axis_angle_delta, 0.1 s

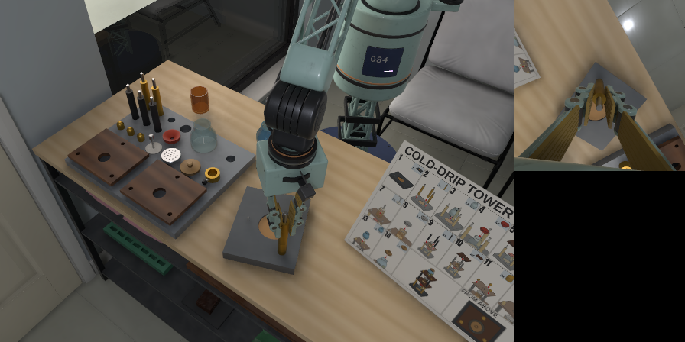R 906 -315 963, 0 0 -100, 30 -95 0, 20. Base. Camera 1480 -336 1774, -67 -5 -74, -8 100 1

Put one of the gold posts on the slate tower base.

position: 0.0 0.0 -0.4; rotation: 0.00 0.00 -1.00 7.1; gripper: 3.5
base: 0.0 0.0 0.0
